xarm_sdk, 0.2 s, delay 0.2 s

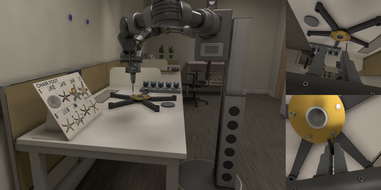R 588 -151 153, 0 1 -100, 73 68 1, 5. L 450 267 306, 0 -71 -71, 100 0 0, 30. Base. Camera 142 1365 429, 23 -94 -24, -97 -24 0
right.set_servo_cartesian([587.5, -151.3, 153.1, 179.5, -0.2, 133.1])
right.set_gripper_position(40)
left.set_servo_cartesian([449.7, 266.9, 306.0, -179.8, 45.1, 90.1])
left.set_gripper_position(229)
base.move(0.0, 0.0, 0.0)

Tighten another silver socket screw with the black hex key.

right.set_servo_cartesian([587.4, -151.3, 134.8, 179.9, -0.3, 132.2])
right.set_gripper_position(0)
left.set_servo_cartesian([449.8, 266.8, 305.7, -179.9, 45.0, 90.1])
